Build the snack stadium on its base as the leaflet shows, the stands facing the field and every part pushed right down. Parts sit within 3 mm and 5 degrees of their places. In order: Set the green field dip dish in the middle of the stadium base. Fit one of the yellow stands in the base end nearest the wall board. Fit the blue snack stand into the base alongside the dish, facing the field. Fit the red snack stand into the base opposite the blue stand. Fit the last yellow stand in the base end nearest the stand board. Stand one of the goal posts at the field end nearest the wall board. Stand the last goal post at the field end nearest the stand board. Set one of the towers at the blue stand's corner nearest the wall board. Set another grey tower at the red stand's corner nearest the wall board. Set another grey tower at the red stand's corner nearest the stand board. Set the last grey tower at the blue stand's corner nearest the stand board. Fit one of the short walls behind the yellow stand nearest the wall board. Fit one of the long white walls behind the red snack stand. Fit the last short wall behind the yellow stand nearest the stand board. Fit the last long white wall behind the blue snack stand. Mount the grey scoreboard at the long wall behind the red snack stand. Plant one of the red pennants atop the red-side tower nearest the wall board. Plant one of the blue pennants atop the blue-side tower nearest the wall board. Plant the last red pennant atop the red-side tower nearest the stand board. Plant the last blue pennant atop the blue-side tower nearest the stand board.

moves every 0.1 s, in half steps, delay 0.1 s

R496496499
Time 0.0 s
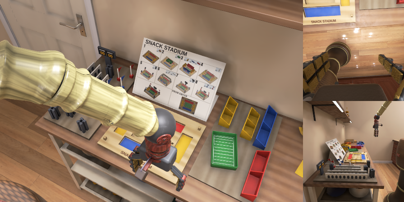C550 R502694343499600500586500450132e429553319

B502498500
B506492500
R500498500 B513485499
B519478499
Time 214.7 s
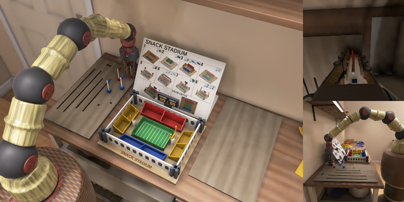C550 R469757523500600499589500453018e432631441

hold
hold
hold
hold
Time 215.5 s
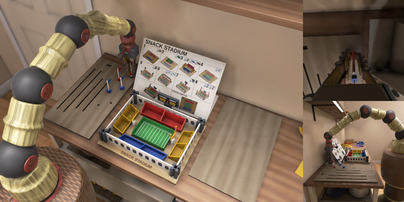C550 R469748522500600500588500453017e431626438

R501408482500516500500
R505416470499528502500
R510430455499544502500
R512444441499556502500
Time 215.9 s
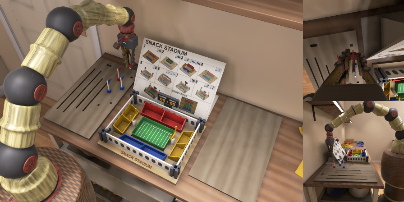C550 R470731517500600500577500436017e430613430

R511462430498566499500
R513476424498574499500
R513490423499578502500
R513498423499578502500
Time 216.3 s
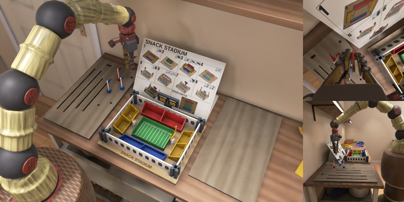C550 R472725501500600500533500406017e429603419

R513506423498576499500
R513512423498576499500
R512518428499570502500
R511520436499562502500
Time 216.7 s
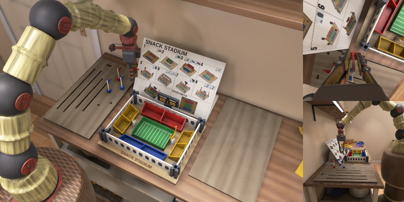C550 R474728487500600500484500401017e429599413

R508518452500550500500
R507518464498536499500
R505514478498520499500
R502512488500508500500
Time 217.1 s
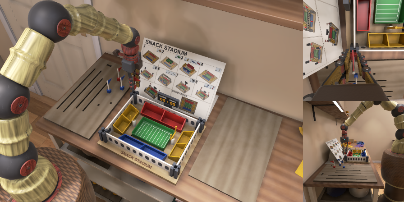C550 R476733478500600499451499413017e430598409

hold
hold
R499496498
hold
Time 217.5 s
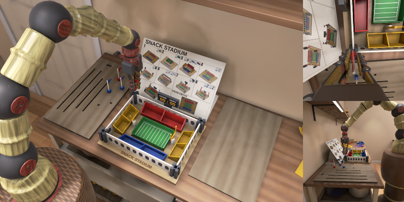C550 R476734477500600500451500413017e431598409

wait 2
R501498498500502500500
R499502498
R499504498
R501506498
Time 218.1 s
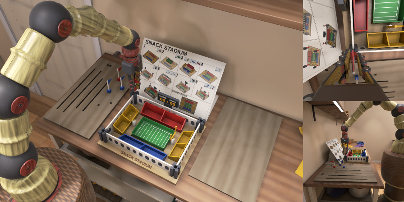C550 R476735478500600500450499414017e431599409

R501506498
R501508498
R499506498
R499508496
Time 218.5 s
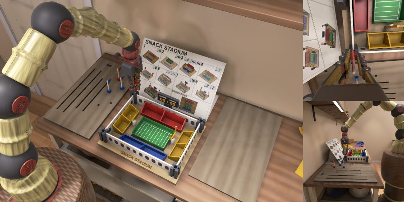C550 R476737478500600500450499414017e431599410

R499512496
R501508498
R501504498
R501508498
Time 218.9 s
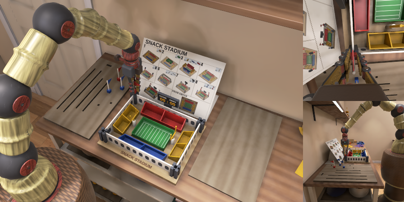C550 R476739478500600500450499414017e432600411

R501510498
R501498498
hold
hold
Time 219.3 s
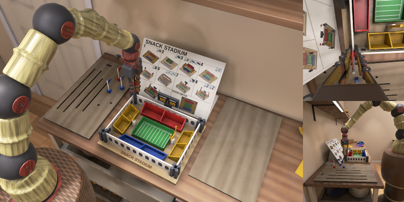C550 R476739478500600500450500414017e432601411

hold
hold
hold
R501498498500500500512
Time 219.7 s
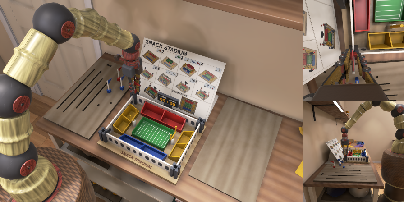C550 R476739478500600500450500414017e432601411

hold
R499498496
hold
hold
hold
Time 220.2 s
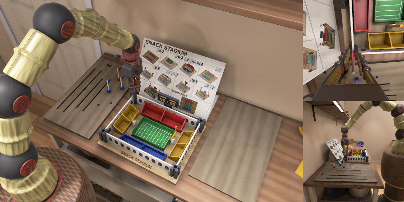C550 R475739477500600500450499414024e432601411

R501494498
R501478498
R501456498
R499432498500498500500
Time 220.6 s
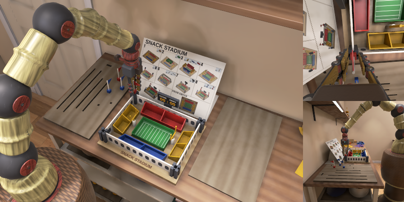C550 R476736478500600500450500414029e431599409

R497418497500496500504
R489412501500488500500
R481416507500476500500
R469432513500460500500
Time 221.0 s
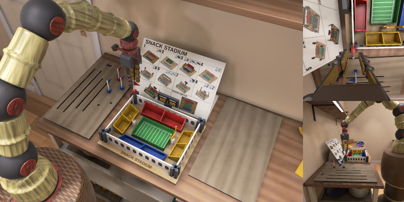C550 R474719478500600500456500410029e425591403

R459450519500448500500
R451472523498436501500
R444492525498428501500
R442512526500424500500
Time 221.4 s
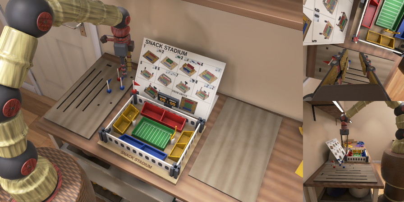C550 R465711483500600499497499400033e420589403

R442522526502422501500
R442532524499422502500
R442538524499424502500
R447544523502428501500
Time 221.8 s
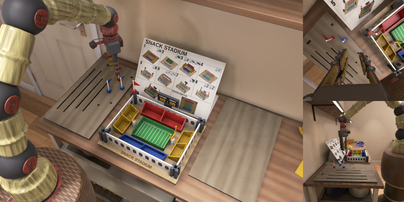C550 R452717490500600499552499415033e416592408

R450544520502434501500
R459540517502446501500
R471536512502460501500
R484530505502476501500
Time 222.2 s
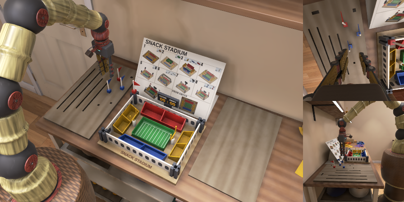C550 R443726494500600499582499443033e414595413

R491520501500488500500
R498508499
hold
R501498496
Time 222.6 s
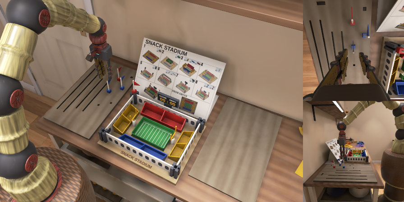C550 R440731496500600499589499454033e414597416

hold
hold
R501500496
R499506496
